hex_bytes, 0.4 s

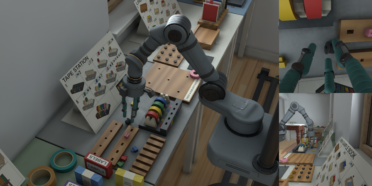R -50 1190 1168, -10 99 -11, 28 -8 -96, 41. Base. Camera 1232, -1 67 74, 100 1 0

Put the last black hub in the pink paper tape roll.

7FB7F9859800800800AE9800800800
